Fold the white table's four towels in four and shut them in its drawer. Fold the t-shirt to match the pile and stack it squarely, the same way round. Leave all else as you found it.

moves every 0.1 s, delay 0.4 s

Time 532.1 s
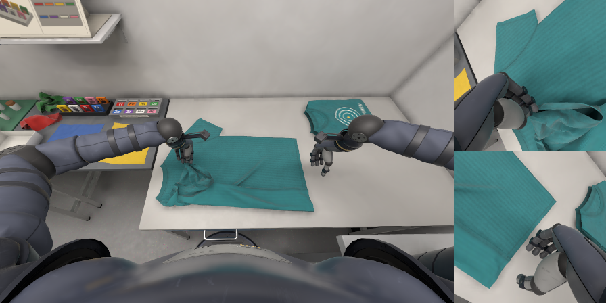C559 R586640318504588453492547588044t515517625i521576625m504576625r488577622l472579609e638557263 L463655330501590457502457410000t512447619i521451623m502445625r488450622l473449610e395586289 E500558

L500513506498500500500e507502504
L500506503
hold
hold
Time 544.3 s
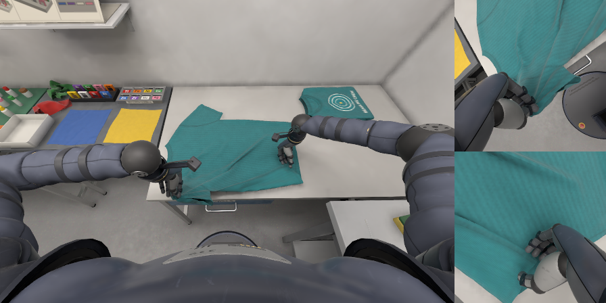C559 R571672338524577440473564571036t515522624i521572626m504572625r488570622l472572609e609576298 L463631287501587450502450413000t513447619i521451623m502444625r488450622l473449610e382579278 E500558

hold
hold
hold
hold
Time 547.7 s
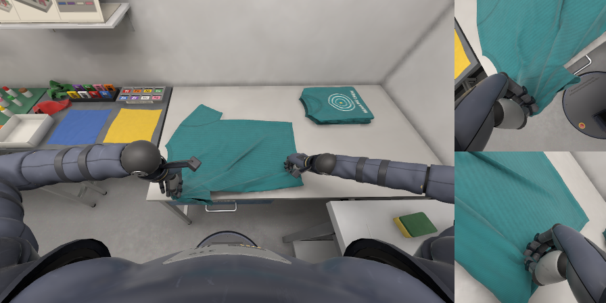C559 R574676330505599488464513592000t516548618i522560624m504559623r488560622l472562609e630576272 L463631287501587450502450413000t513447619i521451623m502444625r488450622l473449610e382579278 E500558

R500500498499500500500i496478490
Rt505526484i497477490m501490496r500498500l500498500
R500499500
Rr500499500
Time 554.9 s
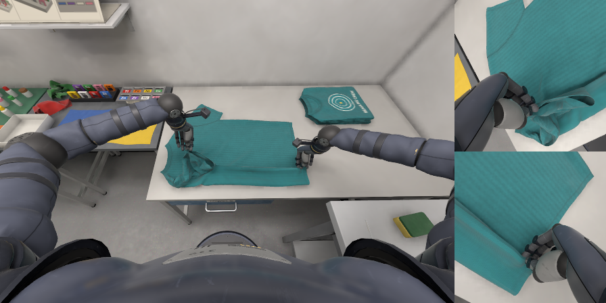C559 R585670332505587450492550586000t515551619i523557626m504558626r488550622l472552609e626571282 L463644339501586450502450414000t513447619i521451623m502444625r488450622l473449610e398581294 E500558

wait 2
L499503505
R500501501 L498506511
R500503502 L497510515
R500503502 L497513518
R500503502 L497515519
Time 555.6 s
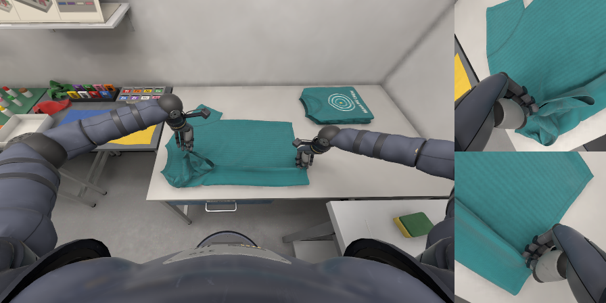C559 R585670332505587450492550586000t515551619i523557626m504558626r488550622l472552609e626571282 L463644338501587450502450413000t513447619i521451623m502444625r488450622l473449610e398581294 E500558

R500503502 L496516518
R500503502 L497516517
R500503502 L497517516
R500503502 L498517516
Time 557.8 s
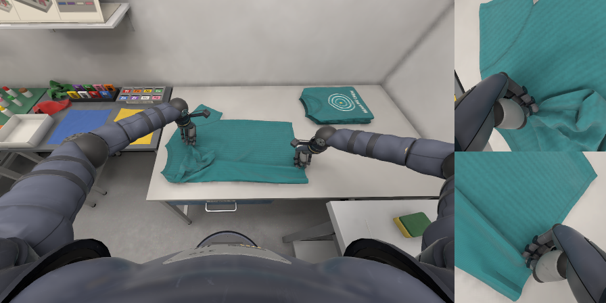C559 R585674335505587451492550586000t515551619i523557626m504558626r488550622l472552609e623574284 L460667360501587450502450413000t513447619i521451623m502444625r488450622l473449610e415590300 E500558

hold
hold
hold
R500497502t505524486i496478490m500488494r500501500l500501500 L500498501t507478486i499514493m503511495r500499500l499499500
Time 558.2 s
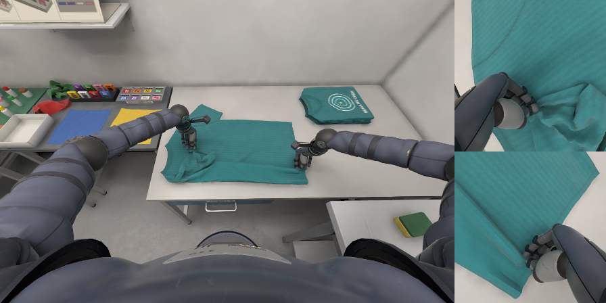C559 R585674333505587451492550586000t515551619i523557626m504558626r488550622l472552609e624574283 L460672357501587450502450413000t513447619i521451623m502444625r488450622l473449610e414591299 E500558

R500494504t503509496i497487495m500493497r500505500l500504500 L500495502t505493496i499505498m502506497r500496500l499496500
R500492506t501483504i498505499m500506499r500516500l499514500 L500492504t503519505i500487502m502492500r500485501l499485500
R500490507t501483505i498502500m500501500r500508500l500507500 L500490506i500491502m501497500r500491500l500491500
R499489508t501473505i498510499m500510500r500513500l501511500 L500489508t503530506i500485502m501488500r500491499l500487500
R499490509t500487502i499505500m500503500r500502500l501504500 L500489508t502515503i500495501m500497500r500498500l501498499
R500491509t500487501i500510500m500510500r500510500l500511500 L500490506t500513501i500490500m500491500r500490500l501492500
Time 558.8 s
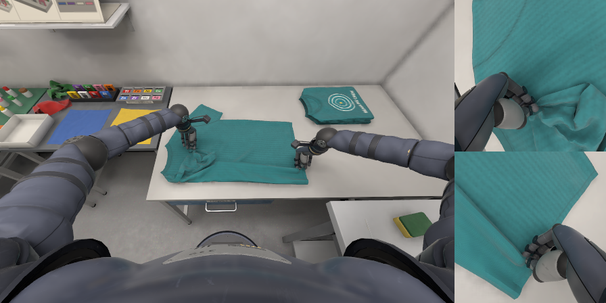C559 R585673334505587450492550586000t514551620i523558626m504558626r488552622l472554609e624573283 L460671358501587450502450413000t513447619i521450623m503444626r488449621l472448610e414591299 E500558

R500490509t500499500i500502500m500502500r500502500l500504500 L500490504t499501500i500497500m500499500r500495500l500497500
R500490508t500493500i500508500m500509500r500509500l500510500 L500490502501500500500t499508500i500490500m500491500r500489500l500489500
R500490508501500501500t500499500i500502500m500502500r500502500l501502499 L500490501t500501500i500498500m500498500r500498500l500497500
R500490508502500501500t500494500i500506500m500506500r500506499l500506499e500493503 L501490500502500500500t500506500i500494500m500494500r500494500l500493500
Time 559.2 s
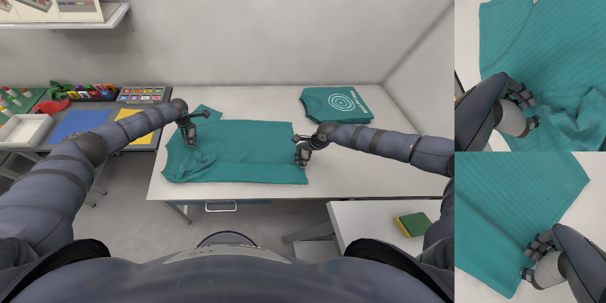C559 R585669337505587451492550586023t515527625i521565625m504566625r488566622l472566610e624572284 L460666361501587450502450413021t516472625i521436626m504435626r487438621l472434610e415589301 E500558

R501490508502500500500t500497500i500502500m500502500r500502499l500502500e500493503 L501491499t500502500i500498500m500498500r500498500l500498500
R501490509502500500500t500496500i500504500m500503500r500504500l500504500 L502492499502500500500t500504500i500496500m500496500r500496500l500496500
R501490508502500500500m500502500 L502492499
R502490509l500502500 L503491499502500500500r500498500
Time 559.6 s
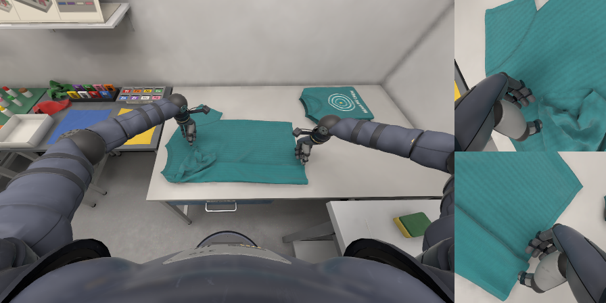C559 R584664341504587451492549587035t515522625i521572625m504572625r488572622l472575610e624571285 L460662362501587451502451413034t515478625i521429626m504429626r487428622l473426609e414587301 E500558

R502490508501500500500t500498500i500501500m500502500r500502500 L503491499i500499500
R501490508502500500500i500501500r500501500 L503492499501500500500t500501500
R501490508502500500500i500501500r500501500l500501500 L503493498502500500500i500499500m500499500r500499500
R502490509502500500500i500501500 L504493498502500500500
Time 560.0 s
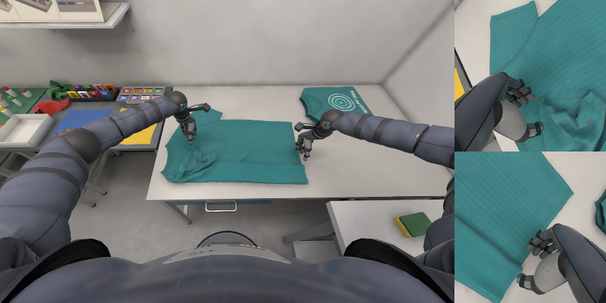C559 R585660345504589454492547588042t515518625i521575625m504575625r488576622l472578609e624568286 L460658362501588453502453412040t515481625i521425626m504425626r487425622l473423610e412586301 E500558

R502491508i500501500r500501500 L504493498502500500500
R501493506501500500500 L503495498
R501495505 L502497498
R501497503501500500500
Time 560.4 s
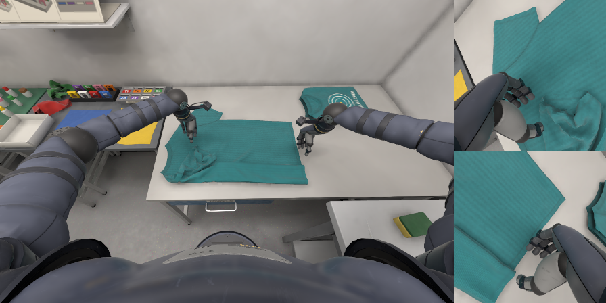C559 R586655349504590456492544589046t515517625i521577625m504577626r488577622l472580609e624567286 L462655362501590456502456410042t515482625i521424626m504424626r487424622l473422610e410585300 E500558

hold
hold
hold
B503500500
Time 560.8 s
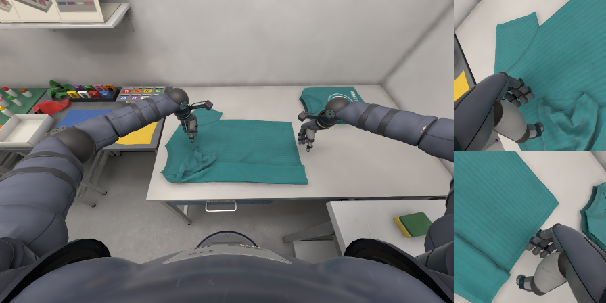C559 R586652352504590457492543590046t515516625i521577625m504577626r487578622l472580609e624566287 L463653361501591458502458409043t515482625i521424626m504424626r487423622l473422610e409584300 E500558

B512500500
B526500500
B539500499
B548500499
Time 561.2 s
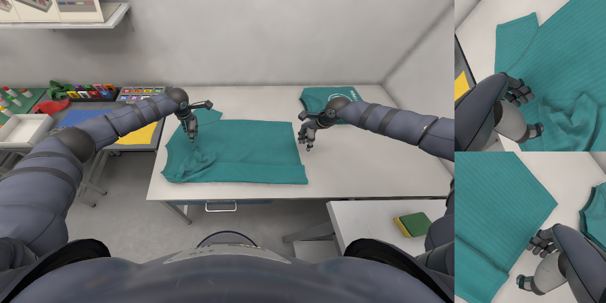C559 R586652352504591458492542590046t515516625i521577625m504577626r487578622l472580609e624566286 L463653361501590457502457410043t515482625i521424626m504424626r487423622l473422610e409584300 E500558

B554500499
B558500499
B557500499
B553500499
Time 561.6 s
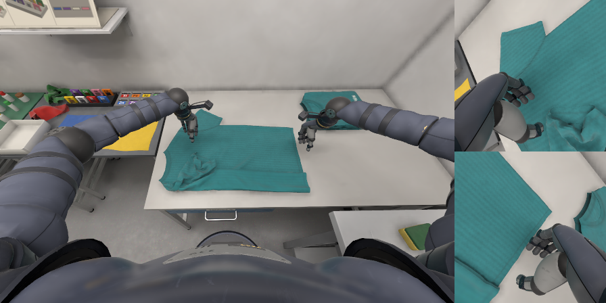C559 R586652352504591458492542590046t515516625i521577625m504577626r487578622l472580609e624566285 L463652361501591458502458409043t515482625i521424626m504424626r487423622l473422610e409584299 E500558

B546500499
B535500499
B522500500
B510500500
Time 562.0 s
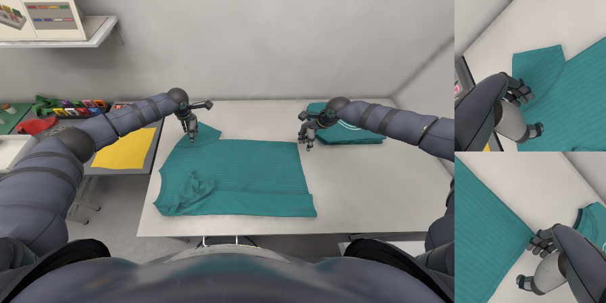C559 R586653352504591458492542590046t515516625i521577625m504577626r487578622l472580609e624566283 L463653361501590457502457410043t515482625i521424626m504424626r487423622l473422610e409584297 E500558

hold
hold
hold
hold
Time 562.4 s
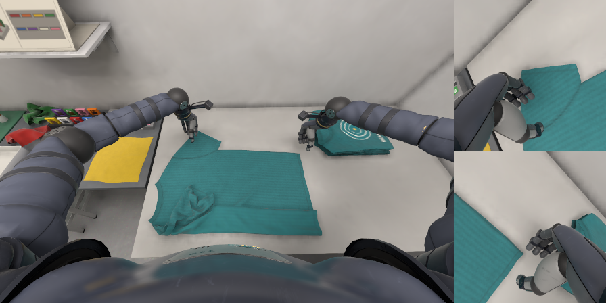C559 R586653351504590457492543590046t515516625i521577625m504577626r487578622l472580609e624566284 L463653360501590457502457410043t515482625i521424626m504424626r487423622l473422610e409584298 E500558

L500501502
hold
hold
hold
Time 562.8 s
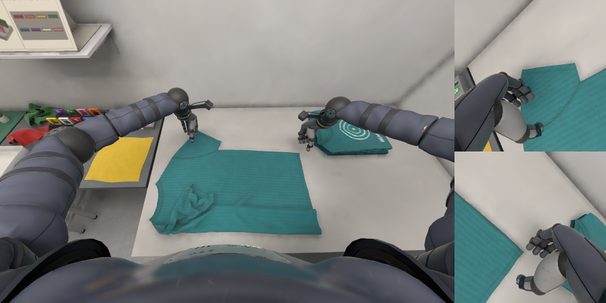C559 R586652352504591458492542590046t515516625i521577625m504577626r487578622l472580609e624566287 L463652361501591458502458409043t515482625i521424626m504424626r487423622l473422610e409584301 E500558

hold
R500501499503500500500i500499500r500499500 L500500505503498500500m500501500
R499501498505501500500t500501500r500498500l500498500 L500501509505496501500t500499500i500501500r500501500l500501500
R498502496508501500500t500506499i500497499m500498499 L499502511508494502500
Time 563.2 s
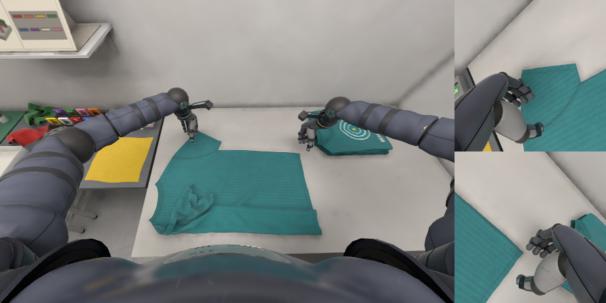C559 R586652352504591458492542590046t515516625i521577625m504577626r487578622l472580609e624566287 L463652361501590457502457410043t515482625i521424626m504424626r487423622l473422610e409584301 E500558

R498504495510501501500t500503500i500497500m500497500r500497500l500497500 L499504514511493502500r500502500
R498507495511502501500t501508499i500496500m500497500 L499506515511492502500t500499500i500502500m500502500
R499509496512502501500t500501500i500498500m500498500r500497500l500497500 L500509515511492502500t500499500m500501500r500502500l500502500
R499511496511501501500t500506499i500497500m500498500 L500512515512492501500t501494499i500504499m500502499
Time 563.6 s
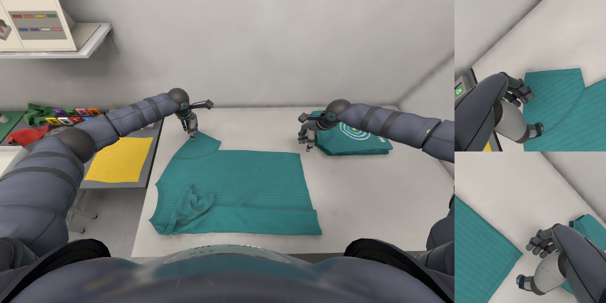C559 R586653351504593463492537592045t515517625i521577625m504577625r488577622l472579609e625566285 L463653364501593462506462408042t515482625i521424626m504425626r487424622l473422610e410584300 E500558

R499513497511501500500t501512498i500494499m500496499r500497500l500497500 L499513513512492501500t500497500i500502500m500502500r500502500
R499515497511502500500t500502500i500499500m500499500 L499515513511492502500t500495499i500503499m500502499l499501500
R499517497511502501500t500508498i500495499m500497499r500497500l500497500 L500517513511492502500t499500500i500501500m500502500r500502500l499501500
R499521498509501501500t499496501i500501500m500500501 L500521512509493502500
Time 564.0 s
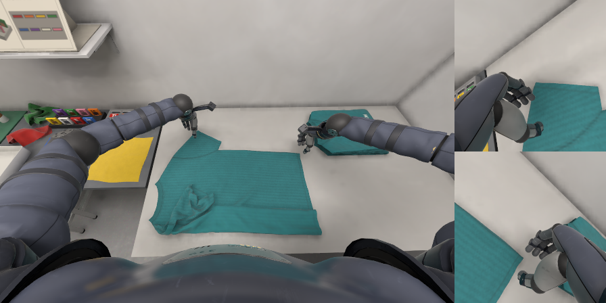C559 R585656350502598479494521598036t515523624i521573625m504574625r488574622l472576609e629567279 L463656371502598479518479404039t515481625i521426626m504426626r487426622l473424610e411586300 E500558

R500524498507501501500t499495501m500498500 L500523512507495501500
R500523499i500502501m500499501 L500523509504497501500t500501500e515508501
R500519500t500496501 L500519506
R499511500 L500511503
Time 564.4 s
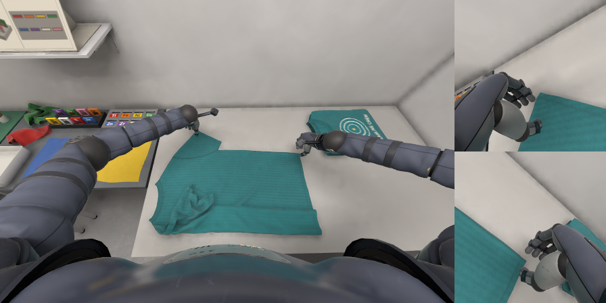C559 R585663350500600495496505600025t516530623i521568625m504571625r488571622l472573609e630572275 L463663378501600495530495405032t515476624i521429625m504428625r487428622l472425610e415591300 E500558

hold
hold
hold
hold
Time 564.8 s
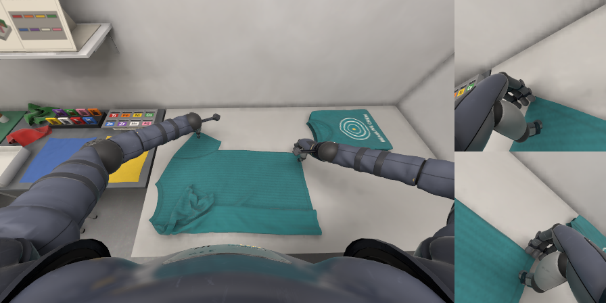C559 R585673349499600499497501600031t515524624i521570625m504570626r488570622l472572609e628578274 L462672381500600499534500406033t515478624i521429625m504429625r487428622l472426610e421595300 E500558

hold
L500500501
L500499501
L500499501
hold
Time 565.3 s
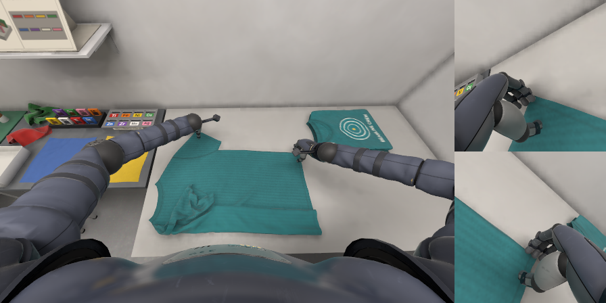C559 R585673350500600499497500600031t515524624i521570625m504570626r488570622l472572609e628578274 L462673381500600500534500406033t515478624i521429625m504429625r487428622l472426610e422596300 E500558

hold
R501508502501500500500 L500508501
R502514503 L499515501
R501511502501500500500 L500511501
Re498500503 L500503501501500500500
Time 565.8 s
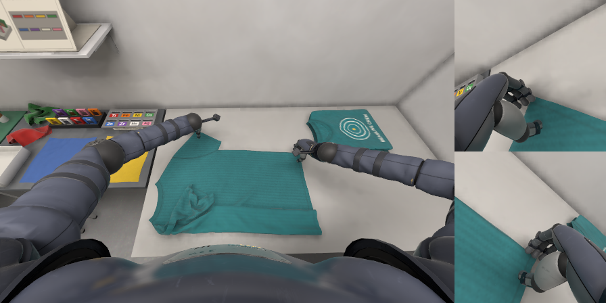C559 R585673350500600499497501600031t515524624i521570625m504570626r488570622l472572609e628578274 L462673382500600500534500406033t515478624i521429625m504429625r487428622l472426610e422596300 E500558

Li500499500
hold
hold
Li500499501
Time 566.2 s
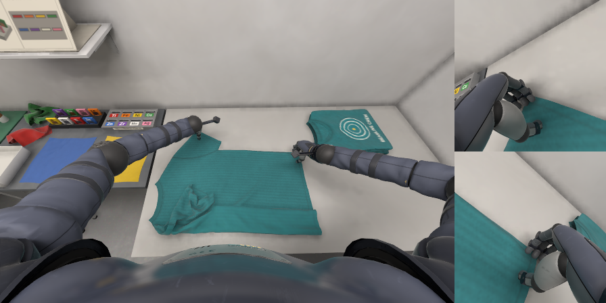C559 R585676351499600501497499600031t515524625i521570625m504569625r488570622l472572609e627581275 L462677382500600500534500406033t515478624i521430625m504429625r487428622l472426610e425597300 E500558

Rt500501500i500499500m501500500r500499500 Lt501497500i500501500r500505500l500506500
L500501499t501489498i500505499m500503499
R500502499t501505499i500498500m500499500r500494500l500494500 Lt502478494i500511497m500506498r500505500
R500502498t501515497i500493499m500496499 L500501499t503468488i500517495m500510497r500503500l500503500
Rt503527491i500487496m500493497 L501500499t504468485i499518494m500511497r500503500l500503500
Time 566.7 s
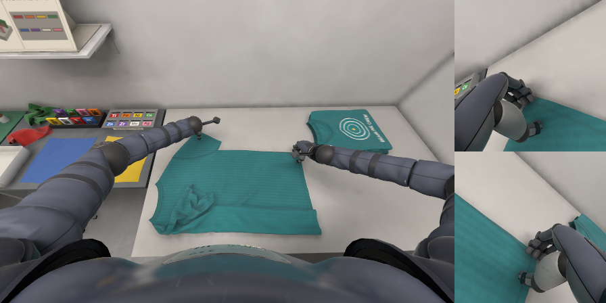C559 R585677351500600501497499600031t515524624i521570625m504569625r488570622l472572609e627580275 L462677383500600501534501406033t515478624i521429625m504429625r487428622l472426610e425597300 E500558

R501501498501500500500t504536484i499480493m500489496r500497500l501497500 L501500498501500500500t502481491i499512496r500504500l500504500
R501501497t504530485i499483494m500490497r500497500l501497500 Lt502490496i499511497m501506499r500504500l500505500
R500500497t503519491r500497500l500497500 L500500498t501494498i500510497m500503500r500505500l500505500
Rt503521488i500484494m500492498r500497500l500497500 L501499498t501493498i500511497m500503501r500505500l500505500
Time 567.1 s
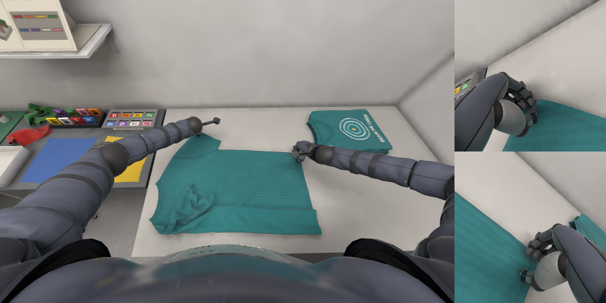C559 R585677350500600501497499600019t515532623i521565625m504567625r488565622l472567609e627580275 L462677382500600500534500406000t517453617i521441622m504437623r487434622l472432610e424598299 E500558

R500500498t503520489r500497500l500496500 L501500498t501498500i500508498r500505500l500504500
Rt503521489i499482494m501491498r500496500l500496500 L500500499501500501500t501496500l500503500
R500500498501500500500t502520489i498483494 L500500498t501497500r500503500l500503500
R500500498t503524486i498480492m501491497r500497500l500498500 L501500498t502492497i500512496m500503500r500503500l500503500
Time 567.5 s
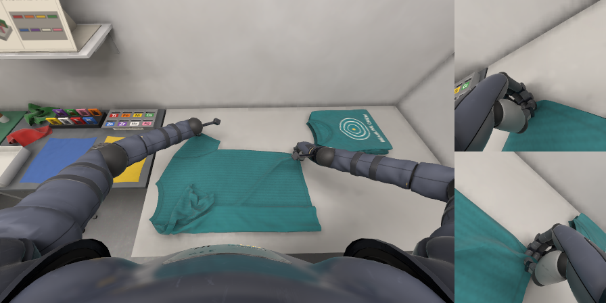C559 R585677349500600502497498600000t516547619i521560624m504561623r488561622l472563609e627581274 L463677381500600501534501406000t516448616i520443623m504444622r487440622l472438610e424598299 E500558

R500501498i500479492m500491497r500497500l500497500 L501500498
R500501498t504526485i501478491 L501500498t504482489i499519492m501507497
R500500498t504526484i500477490m500491496 L500500498501500500500t504479487i498521491m501508497r500502500l500502500
R500501498t503526484i495477490m501492497r500498500l500498500
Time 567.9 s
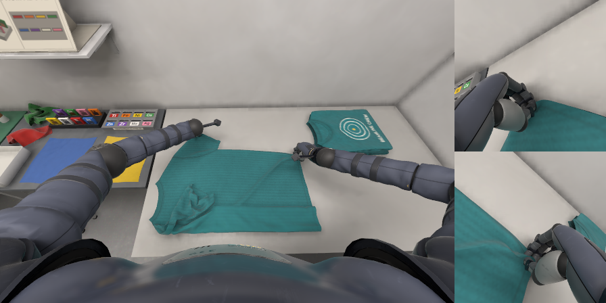C559 R585677348500600503497497600000t517547619i520560624m505558624r488557622l472559609e627581273 L463677380499600502534503406000t516448618i521442624m504445623r487444622l472442610e423598299 E500558

R500501498i490481492m501491496r500498500l500498500 L501500499t504479486i498521490m500508497
Rt504522486 L501500499t499513507i498501501m499499502r500504500l500504499
Ri496477490m501490496 Lt499511507i499502501m500501502r500505500l500506500
Rt505522486i499474489r500499500l500499500 Li500504500m500502502r500505500
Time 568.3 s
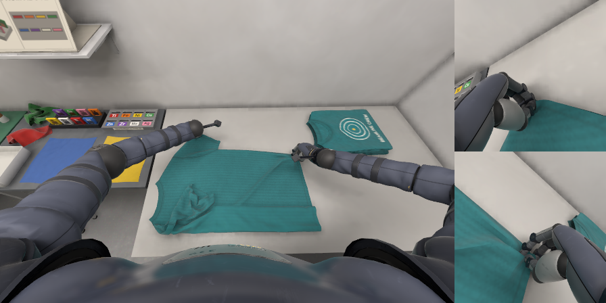C559 R585677348500600503497497600000t517553618i530555624m504555623r488555622l472557609e628581273 L463677379499600503534503406000t516447617i522444624m505447623r487446622l472444610e423598298 E500558

Ri499473488m501489495 Lt500505503i500507499m500504500
R500501500500500500500t503523485r500498500l500499500 Lt500498501i500507499m500505500
Ri496474488 Lm500505500
Ri498473488 Li500507498
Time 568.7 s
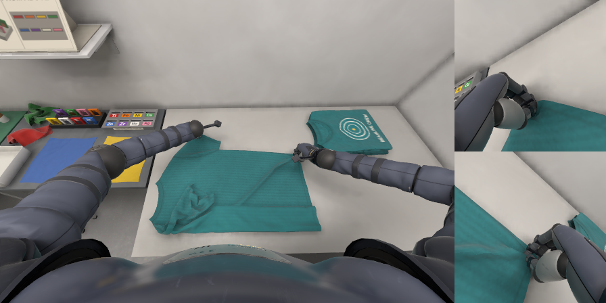C559 R585677348500600503497497600000t517553618i523561626m503556624r488553622l472555609e628581273 L463677379499600503534504406000t515453622i521443626m504447625r487451622l472449610e422599298 E500558

Rl500499500 Lt502486494i498510496m501505497
Rm502490496 Lt504468484i497520491m501510494
Lt507455472i496528486m502514491
Lt507457474m502513493
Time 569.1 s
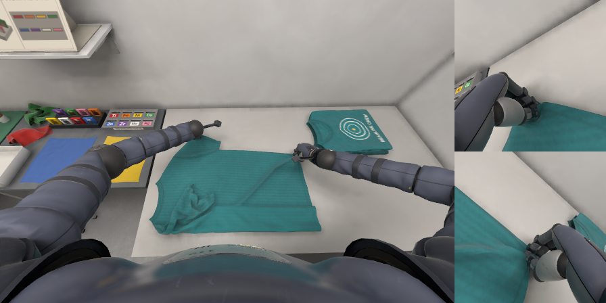C559 R585677347499600503497497600000t515554618i521561626m503554624r488551622l472554609e628581272 L463677379499600503534504406000t515456625i522447626m504451626r487453622l472451610e422598298 E500558

Lt507461475
Lt507463476i496526486
Lt507463476
hold
hold
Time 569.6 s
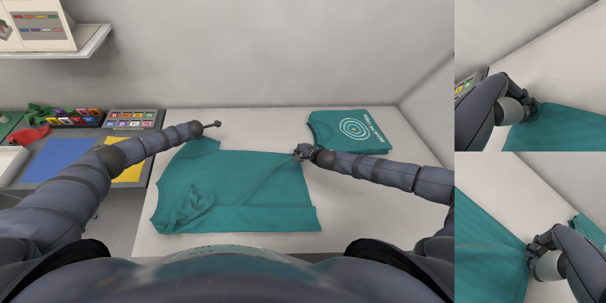C559 R585677347500600503497497600000t516554618i522561626m503554624r488551622l472553609e628581272 L463677379499600503534503406000t514448622i522449626m503453625r487453622l472451610e422599298 E500558

hold
R500500500 L500500500
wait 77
R500498500501500500500 L500494497500501500500
R500496499 L500487493501502500500
R500493497502500500500 L499480489502503501500
R499491497 L499476486502503501500
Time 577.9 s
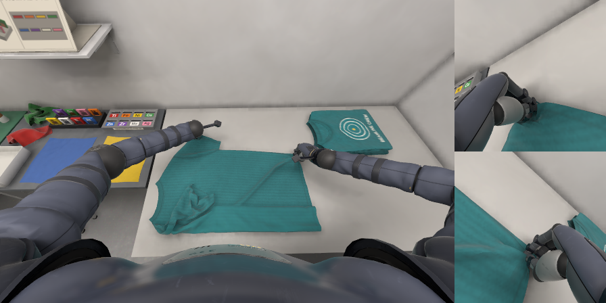C559 R585677347500600503497497600000t516553618i522561626m503554624r488551622l472553609e628581272 L463677379499600503534503406000t514446622i522449626m504454625r487453622l472451610e422598298 E500558

R500491496502500500500 L499474483502503500500
R500492496503500500500 L500476483502503500500
R500495497 L500482486501502501500e485492497
R500497498501500500500 L500488490501501501500t501510502i499501499m500496500r500496500l500496500
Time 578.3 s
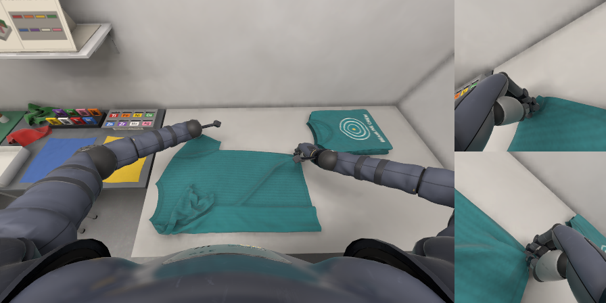C559 R585674346500600505497495600000t516553618i522561626m503554624r488551622l472553609e629580270 L463670375498600505531506405000t514446622i522449626m504454625r487453622l472451610e417597296 E500558

L500495495t500511501i500501500
L500499498i500501500r500497500
Lt499502499i500505499m500498501
Lt499500499i499505498
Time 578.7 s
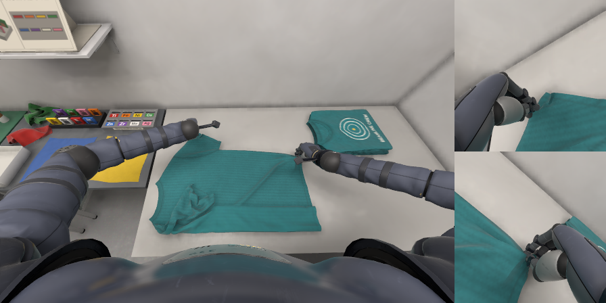C559 R585671345500600508497492600000t516553618i522561626m503554624r488551622l472553609e631579268 L463661369498600508527509404000t514447622i522448626m504454625r487453622l472451610e409594294 E500558

Lt499502500i499504499
Li499503499m499497501
Lt498502500i500502499
L500501501499499500500t498505501i500501500m499495502r500498500l500499500
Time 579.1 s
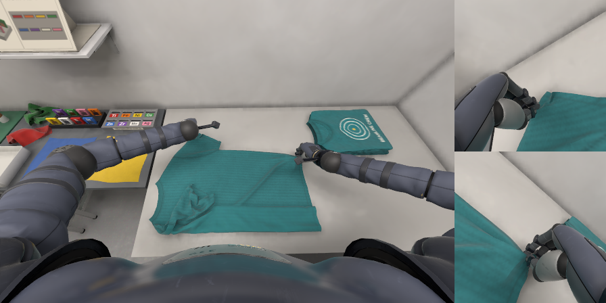C559 R586671345500600508497492600000t516553618i522561626m503554624r488551622l472553609e631579268 L463660368497600509527509404000t515452622i523447627m504453624r487449622l472447610e407593294 E500558

L501501503499497499500t498509501i501498501m499492502r500496500l500496500
L501501505499495499500t498516501i500491501m499487502r500491500l500493500
L501502505499495500500t498512501i499494500m499492501r500495500l500495500
L500503505499494500500t500512501i500491500m500489500r500491500l501493499
L500504505498494499500t501504501i500493499m501495500r500496500l500495500
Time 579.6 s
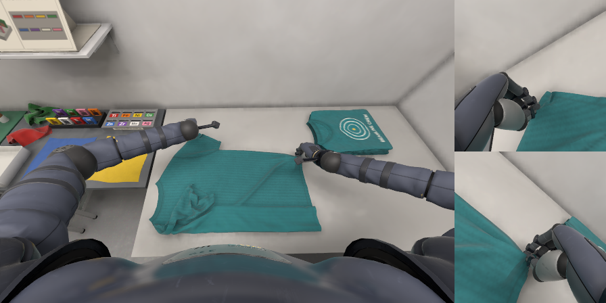C559 R586671345500600508497492600000t516553618i522561626m503554624r488551622l472553609e631579268 L463660368497600508528508404000t515452621i524447626m503453624r487449622l472447610e408593294 E500558

L500505504498494499500t501508501i499489499m501491500r500491500l500490500
L500505504499494499500t501503501i499495499m501497500r500497500l499495500
L501506504499494499500t501508501i499491500m500492500r500492500l500491500
L500507504499494500500t501503501i499497500m500497500r500497500l500497500
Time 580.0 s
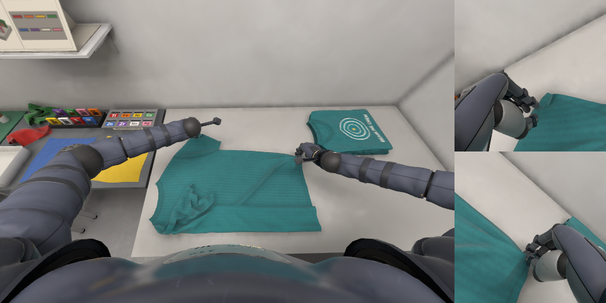C559 R585671345500600508497492600000t516553618i522561626m503554624r488551622l472553609e631579268 L463661371498600506535507407009t513467622i523443628m502442626r487441622l473440609e411594295 E500558

L500507504498494500500t501508501i499492500m500492500r500491500l500492500
L500507504498494500500t501502501i499498499m501498500r500497500l500497500
L500507504499494499500t500508500i499492499m501492499r500492500l500492500
L500508504499494499500t500501500i500499499m500498500r500498500l500498500
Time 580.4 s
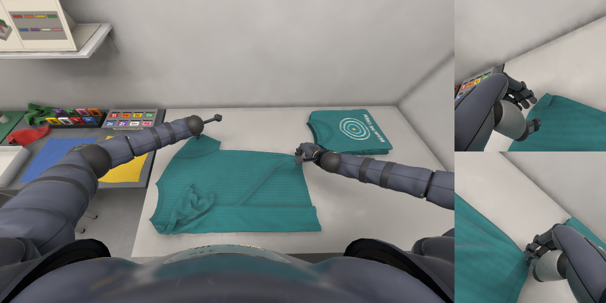C559 R585671345500600508497492600000t516553618i522561626m503554624r488551622l472553609e631579268 L464663372499600503544503410025t514473624i522433626m503434626r487434622l472431609e415596297 E500558

L500508503499494500500t500506500i500494500m500494500r500494500l500494500
L500509503499494500500
L500510503500494500500
L500511503501494500500
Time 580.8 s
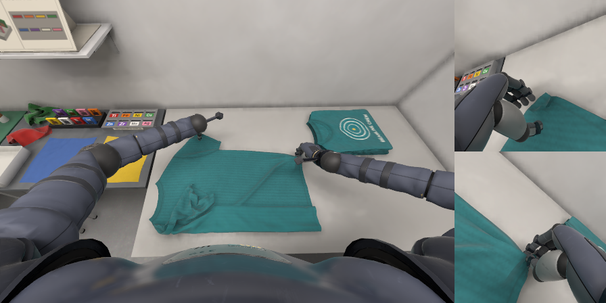C559 R585671345500600508497492600000t516553618i522561626m503554624r488551622l472553609e631579268 L463667374500600501552501415037t515479625i521427626m504427626r487427622l473424610e420597298 E500558

L500510502500495500500
L500507501500497500500
hold
hold
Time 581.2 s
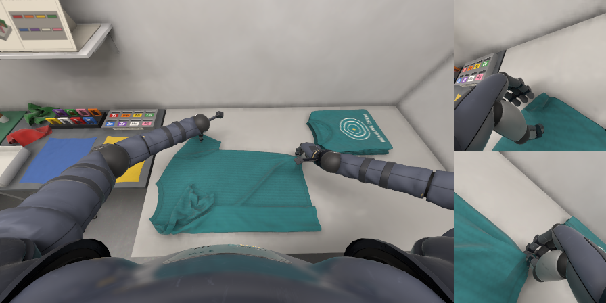C559 R585671345500600508497492600000t516553618i522561626m503554624r488551622l472553609e631579268 L463671375500600500560500420048t515485625i521421626m504422626r487421622l473419610e425599299 E500558

hold
hold
L500503500500499500500
L500506500
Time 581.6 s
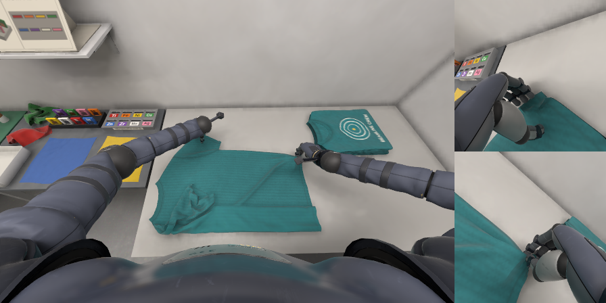C559 R585671345500600508497492600000t516553618i522561626m503554624r488551622l472553609e631579268 L464674376500600500564500423049t515485625i521421626m504421626r487421622l473419610e428600299 E500558

L500507500e503499501
L500506500
L500503500
hold
hold
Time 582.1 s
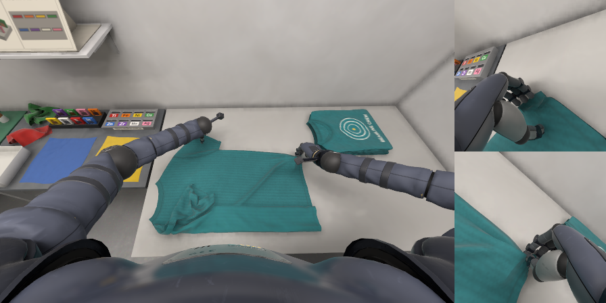C559 R585671345500600508497492600000t516553618i522561626m503554624r488551622l472553609e631579268 L464675376500600500564500423049t515485625i521421626m504421626r487421622l473419610e429601299 E500558

hold
Lt500499500i500502500m500501500r500501500l500501500
Lt501498500
L501502499t501494499r500506500l500506500
L501502498t501484497i500507499m500504499
Lt502471493i500514497m500507498
L500501499t504461486i499522495m500512497r500503500l500503500
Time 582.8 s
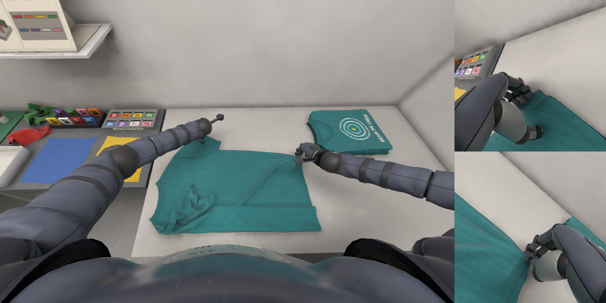C559 R585671345500600508497492600000t516553618i522561626m503554624r488551622l472553609e631579268 L464677376500600500564500423048t515485625i521422626m504422625r487421622l473419610e430600299 E500558

L501501499t504466485i499520494m500512497r500504500l500504500
L501500499t502483493i500513497m500510499r500507500l500507500
L501499499t500494499i500510498m500506500r500508500l500508500
L501499499t500500502i500508499m500503501r500507500l500507500
